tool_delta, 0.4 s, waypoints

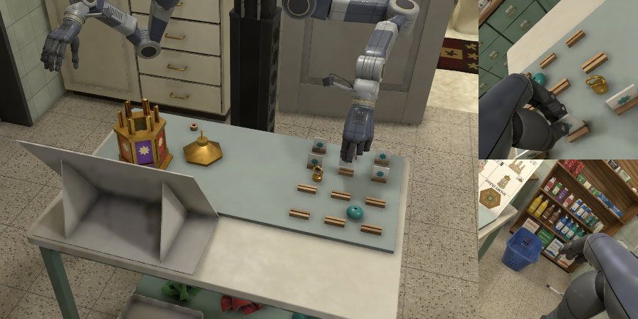R -531 808 1459, -11 90 -41, -23 -43 -87, 96, tips 15 -12 123, 21 106 124, 4 106 125, -13 107 122, -28 104 102. L 299 897 1132, 0 100 0, 29 0 96, 0, tips 15 -42 124, 23 -53 125, 6 -52 125, -9 -40 61, -21 -40 55. Base. Camera 1813, 0 63 78, 100 -1 0

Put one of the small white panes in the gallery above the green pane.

R500500500500500500500 L567488445501502507500t508454468i495525487m497526482r500500496l500499497 B500500500
